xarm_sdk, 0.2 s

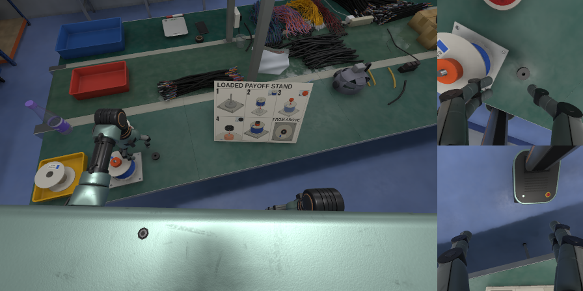R 197 -249 143, 0 0 -100, 0 100 0, 126, tips 0 -75 146, 12 74 147, -12 74 147. L 448 352 117, 0 0 -100, 64 -77 0, 58, tips 0 38 145, 12 -37 146, -12 -37 146. Base. Camera 114 2 842, 45 1 -89, 2 -100 0
right.set_servo_cartesian([197.4, -249.3, 143.0, -179.9, 0.0, 180.0])
right.set_gripper_position(850)
right.move_thumb(0.0, -74.9, 145.6)
right.move_index(11.5, 73.6, 146.7)
right.move_middle(-11.5, 73.6, 146.7)
left.set_servo_cartesian([448.3, 352.0, 117.3, 180.0, 0.4, 39.6])
left.set_gripper_position(389)
left.move_thumb(0.0, 37.9, 145.2)
left.move_index(11.5, -37.0, 146.5)
left.move_middle(-11.5, -36.9, 146.3)
base.move(0.0, 0.0, 0.0)

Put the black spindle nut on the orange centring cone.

right.set_servo_cartesian([197.8, -249.7, 142.7, -179.9, 0.0, 180.0])
left.set_servo_cartesian([463.8, 324.6, 85.3, 180.0, -0.3, 56.6])
left.set_gripper_position(390)
left.move_thumb(0.0, 37.7, 145.2)
left.move_index(11.5, -37.1, 146.5)
left.move_middle(-11.5, -37.2, 146.3)
base.move(0.0, 0.1, 0.0)
